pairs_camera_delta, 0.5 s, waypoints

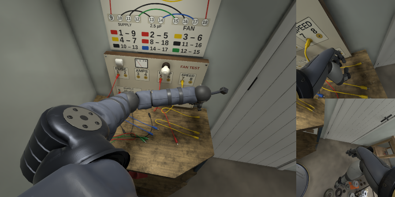R 361 414 391, -7 79 62, 68 -42 60, 96, tips 15 -12 123, 21 106 124, 4 106 125, -13 107 122, -28 104 102. L 280 48 755, 24 72 65, 4 67 -75, 6, tips 18 -32 106, 18 -63 108, 6 -43 74, -10 -40 66, -21 -39 59. Base. Head 49 46. Camera 729, 0 -70 -72

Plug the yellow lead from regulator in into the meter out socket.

R: position x=+0 y=+0 z=-1 thumb thumb_x=+0 thumb_y=+0 thumb_z=+0 ring ring_x=+0 ring_y=+0 ring_z=+0 | L: position x=+27 y=+69 z=+112 rotation rx=+3.8 ry=+6.6 rz=+3.3 thumb thumb_x=-1 thumb_y=+0 thumb_z=+0 index index_x=-1 index_y=+0 index_z=+0 middle middle_x=+0 middle_y=+0 middle_z=+0 ring ring_x=+0 ring_y=+0 ring_z=+0 little little_x=+0 little_y=+0 little_z=+0 | base forward=+0 left=+0 turn_left=+0.0 | head pan=-0.1 tilt=+0.0
